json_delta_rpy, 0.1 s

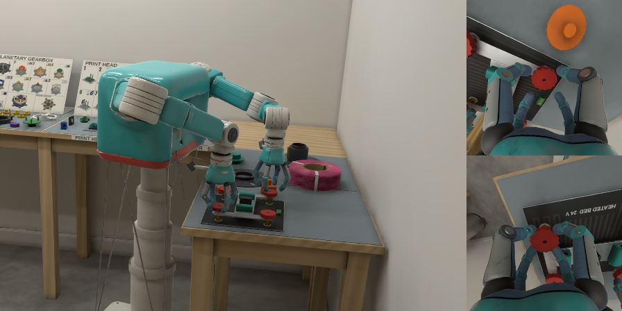R 341 -293 911, 1 1 -100, 68 73 1, 39, tips 0 -25 123, 26 0 123, 0 27 123, -26 0 123. L 443 -96 927, 0 1 -100, 13 99 1, 55, tips 0 34 123, 34 0 123, 0 -35 123, -35 0 123. Base. Camera 772 -1642 1471, -27 92 -28, 95 30 6

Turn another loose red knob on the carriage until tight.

{"right": {"grip": 0.19}, "left": {"position": {"x": -0.1, "y": -0.2, "z": -4.4}, "grip": 0.38, "thumb": {"thumb_x": 0.0, "thumb_y": -2.0, "thumb_z": 0.0}, "index": {"index_x": -2.6, "index_y": 0.0, "index_z": 0.0}, "middle": {"middle_x": 0.0, "middle_y": 2.6, "middle_z": 0.0}, "ring": {"ring_x": 2.6, "ring_y": 0.0, "ring_z": 0.0}}}
